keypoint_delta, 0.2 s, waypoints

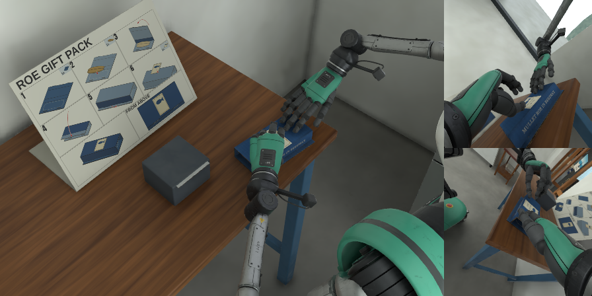R 239 1125 1035, -11 99 -8, -73 -14 -67, 30, tips 55 104 74, 27 143 97, 5 154 102, -18 145 97, -40 123 85. L 122 1060 901, 11 62 78, -9 79 -61, 22, tips 15 -28 124, 23 -65 125, 6 -65 125, -10 -40 66, -22 -39 60. Base. Camera 1953, 0 77 64, 100 1 0

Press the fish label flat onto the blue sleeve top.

R497511496502497498524506518t500500500i500500500m503476520r500500500 L480499493500497503499504497t500500500i500501500m500501500r500500500l500500500
